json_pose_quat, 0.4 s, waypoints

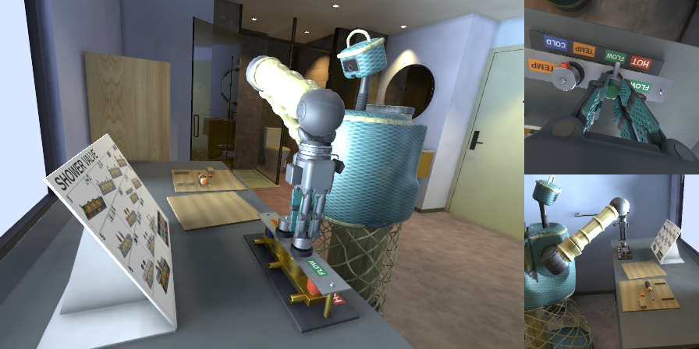R 689 331 132, 0 0 -100, 36 93 0, 20. Base. Camera 1075 663 364, -60 -76 -25, -80 60 9
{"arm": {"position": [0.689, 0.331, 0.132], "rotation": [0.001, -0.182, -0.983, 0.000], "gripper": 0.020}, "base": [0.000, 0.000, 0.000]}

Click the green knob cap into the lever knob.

{"arm": {"position": [0.689, 0.331, 0.121], "rotation": [0.000, -0.182, -0.983, 0.000], "gripper": 0.010}}
